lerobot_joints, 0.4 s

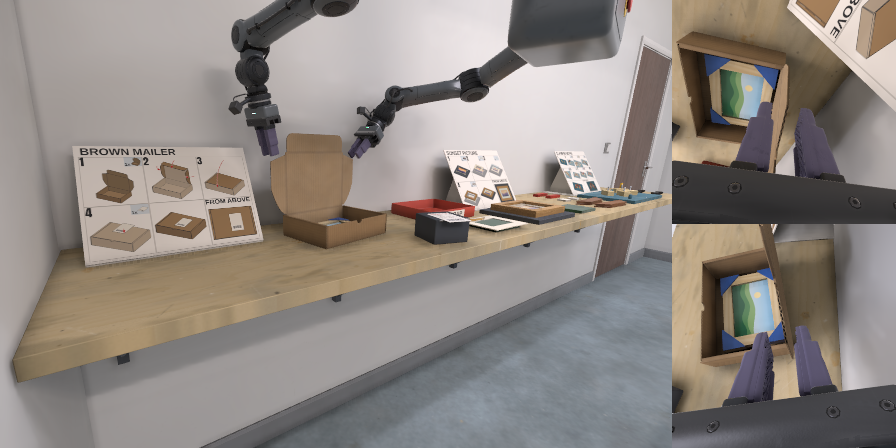R joints 62 24 -71 62 -56 13 -147, 604 -25 1150, 7 73 -68, 100 -9 1, 24. L joints 80 31 -90 37 -79 13 5, 625 340 1159, 0 -24 -97, 100 -2 1, 24. Torso joints 699. Base. Camera -162 943 1179, 64 -73 -23, -75 -66 2
{"right_j1.pos": 61.8, "right_j2.pos": 23.9, "right_j3.pos": -70.5, "right_j4.pos": 61.5, "right_j5.pos": -56.2, "right_j6.pos": 13.2, "right_j7.pos": -146.8, "right_grip.pos": 25, "left_j1.pos": 80.0, "left_j2.pos": 30.7, "left_j3.pos": -89.7, "left_j4.pos": 36.9, "left_j5.pos": -78.6, "left_j6.pos": 12.7, "left_j7.pos": 4.9, "left_grip.pos": 25, "t1.pos": 699.1, "forward.pos": 0.0, "left.pos": 0.0, "turn_left.pos": 0.0}

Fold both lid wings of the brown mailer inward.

{"right_j1.pos": 61.8, "right_j2.pos": 23.8, "right_j3.pos": -70.7, "right_j4.pos": 61.3, "right_j5.pos": -56.1, "right_j6.pos": 13.3, "right_j7.pos": -147.0, "right_grip.pos": 25, "left_j1.pos": 80.0, "left_j2.pos": 30.7, "left_j3.pos": -89.7, "left_j4.pos": 37.0, "left_j5.pos": -78.6, "left_j6.pos": 12.6, "left_j7.pos": 4.9, "left_grip.pos": 25, "t1.pos": 699.1, "forward.pos": 0.1, "left.pos": 0.2, "turn_left.pos": 0.0}
